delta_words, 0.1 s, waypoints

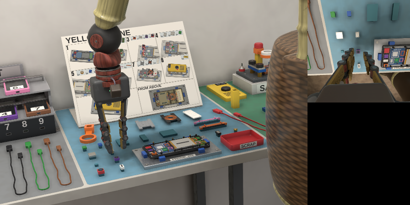R -136 528 1217, 0 100 0, 95 0 31, 26. Base. Camera 1386, -2 33 94, 100 7 0

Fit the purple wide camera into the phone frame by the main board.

R left 2 down 11 tipaway 0 B501499500
